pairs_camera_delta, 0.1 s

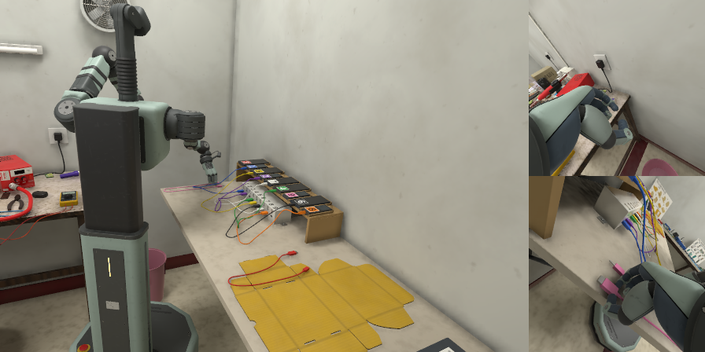R -257 45 1764, 4 93 37, 42 32 -85, 5, tips 15 26 90, 15 50 91, 6 36 54, -8 34 49. L -719 -204 1739, -3 65 76, 100 9 -3, 11, tips 15 -23 90, 15 -56 92, 5 -37 62, -9 -34 55. Base. Camera 647, 8 -94 -33

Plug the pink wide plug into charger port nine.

R: position x=+0 y=-4 z=-3 rotation rx=-0.1 ry=+0.0 rz=+0.0 grip=-5 thumb thumb_x=+0 thumb_y=+7 thumb_z=-2 index index_x=+1 index_y=-7 index_z=-3 middle middle_x=+0 middle_y=+1 middle_z=-1 ring ring_x=+0 ring_y=+1 ring_z=-1 | L: position x=+0 y=+0 z=+0 rotation rx=-0.1 ry=+0.0 rz=+0.0 grip=+1 thumb thumb_x=+0 thumb_y=+0 thumb_z=+0 index index_x=+0 index_y=+0 index_z=+0 middle middle_x=+0 middle_y=+0 middle_z=+0 ring ring_x=+0 ring_y=+0 ring_z=+0 | base forward=+0 left=+0 turn_left=+0.0
